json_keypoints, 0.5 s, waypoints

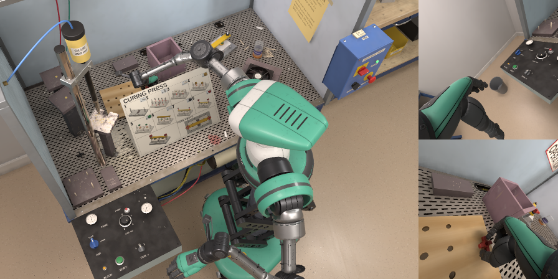R 393 -640 36, -1 0 -100, -56 -83 0, 15, tips 15 26 125, 15 67 125, 6 44 74, -10 41 66, -22 39 59. L 410 314 254, 0 0 -100, -100 0 0, 96, tips 15 12 123, 21 -106 124, 4 -106 125, -13 -107 122, -28 -104 102. Base. Camera 490 709 1758, -16 -49 -86, -97 25 4
{"right": {"points": [393.3, -640.6, 155.9, 402.4, -625.8, 35.8, 382.8, -654.7, 35.9], "thumb": [15.0, 25.6, 124.6], "index": [15.2, 67.4, 125.1], "middle": [6.5, 43.7, 74.0], "ring": [-10.0, 40.5, 65.8], "little": [-21.7, 39.3, 59.1]}, "left": {"points": [410.0, 314.1, 374.3, 352.0, 314.1, 254.3, 468.0, 314.1, 254.3], "thumb": [15.0, 12.0, 123.1], "index": [21.1, -105.7, 124.2], "middle": [4.0, -106.2, 125.3], "ring": [-12.6, -106.9, 121.5], "little": [-28.2, -104.4, 102.2]}, "base": [0.0, 0.0, 0.000]}

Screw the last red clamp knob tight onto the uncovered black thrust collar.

{"right": {"points": [393.2, -641.0, 154.2, 399.9, -630.1, 34.2, 385.5, -651.3, 34.2], "thumb": [15.1, 33.1, 124.7], "index": [15.3, 62.2, 125.8], "middle": [5.7, 43.7, 74.5], "little": [-21.4, 39.0, 59.3]}, "left": {"points": [409.8, 314.1, 374.4, 351.8, 314.1, 254.4, 467.8, 314.2, 254.4]}, "base": [0.0, 0.1, 0.000]}
